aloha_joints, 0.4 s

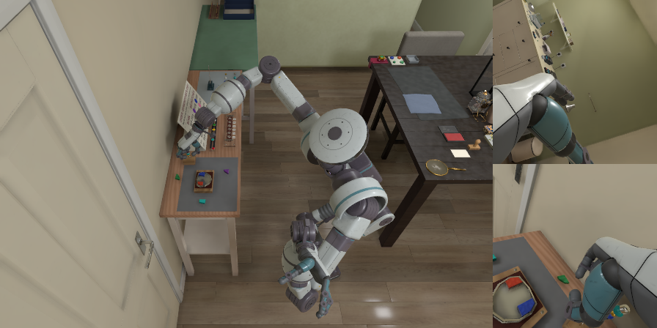R joints 0 122 33 106 94 -41 30, 783 -370 139, 4 0 -100, 98 20 4, 13, tips 24 35 133, 26 82 135, 9 54 92. L joints 76 24 9 142 -53 -99 103, 522 553 419, 77 62 17, 61 -79 11, 119, tips 21 13 152, 30 -130 154, 6 -130 154. Torso joints 290. Base. Camera 768 845 1434, -16 -63 -76, -97 25 -1
[1.333, 0.424, 0.164, 2.471, -0.923, -1.730, 1.793, 1.00, 0.021, 0.013, 0.152, 0.030, -0.130, 0.154, 0.006, -0.130, 0.154, -0.006, 2.123, 0.575, 1.842, 1.632, -0.720, 0.523, 0.11, 0.024, 0.035, 0.133, 0.026, 0.082, 0.135, 0.009, 0.054, 0.092, 0.290, 0.000, 0.000, 0.000]

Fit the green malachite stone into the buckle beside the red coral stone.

[1.333, 0.424, 0.164, 2.472, -0.923, -1.730, 1.793, 1.00, 0.021, 0.013, 0.152, 0.030, -0.130, 0.154, 0.006, -0.130, 0.154, -0.162, 2.287, 0.551, 1.780, 1.384, -0.632, 0.760, 0.12, 0.024, 0.034, 0.134, 0.026, 0.083, 0.136, 0.009, 0.054, 0.093, 0.291, 0.000, 0.000, 0.000]
